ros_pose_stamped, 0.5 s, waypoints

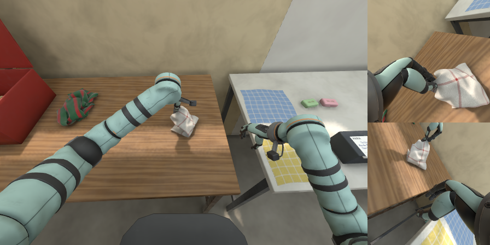R 411 -238 898, 0 0 -100, 88 48 0, 39, tips 13 13 105, 17 65 106, 3 66 105. L 566 26 918, 0 0 -100, -100 7 0, 0, tips 13 -28 105, 17 -38 104, 4 -39 105. Base. Head 0 46. Camera 131 -1 1375, 61 0 -79, 0 -100 0
right_pose: {position: {x: 0.4109, y: -0.2382, z: 0.8976}, orientation: {x: -0.510, y: -0.860, z: -0.001, w: 0.001}}
right_gripper: {position: 0.0394}
right_thumb: {thumb_x: 0.0128, thumb_y: 0.0134, thumb_z: 0.1045}
right_index: {index_x: 0.0174, index_y: 0.0652, index_z: 0.1056}
right_middle: {middle_x: 0.0032, middle_y: 0.0656, middle_z: 0.1051}
left_pose: {position: {x: 0.5659, y: 0.0260, z: 0.9181}, orientation: {x: -0.680, y: 0.733, z: 0.001, w: 0.001}}
left_gripper: {position: 0.0000}
left_thumb: {thumb_x: 0.0126, thumb_y: -0.0276, thumb_z: 0.1045}
left_index: {index_x: 0.0174, index_y: -0.0384, index_z: 0.1041}
left_middle: {middle_x: 0.0037, middle_y: -0.0386, middle_z: 0.1051}
base: {forward: 0.0000, left: 0.0000, turn_left: 0.000}
head: {pan: 0.000, tilt: 0.799}

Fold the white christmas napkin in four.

right_pose: {position: {x: 0.4109, y: -0.2380, z: 0.8975}, orientation: {x: -0.510, y: -0.860, z: -0.001, w: 0.001}}
right_gripper: {position: 0.0396}
right_thumb: {thumb_x: 0.0129, thumb_y: 0.0132, thumb_z: 0.1045}
right_index: {index_x: 0.0174, index_y: 0.0652, index_z: 0.1055}
right_middle: {middle_x: 0.0032, middle_y: 0.0657, middle_z: 0.1051}
left_pose: {position: {x: 0.5608, y: 0.0052, z: 0.9932}, orientation: {x: -0.674, y: 0.739, z: 0.002, w: 0.001}}
left_thumb: {thumb_x: 0.0162, thumb_y: -0.0557, thumb_z: 0.0924}
left_index: {index_x: 0.0152, index_y: -0.0224, index_z: 0.0954}
left_middle: {middle_x: 0.0045, middle_y: -0.0301, middle_z: 0.0994}
base: {forward: 0.0000, left: -0.0002, turn_left: 0.000}
